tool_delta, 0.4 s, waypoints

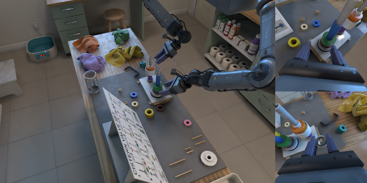R 103 781 995, -72 68 -11, -15 0 99, 33. L 128 802 767, -65 68 33, 46 0 89, 65. Base. Camera 1697, -2 73 68, 100 2 0

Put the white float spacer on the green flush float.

R577379448533500470492 L491408523482500517500 B500500500
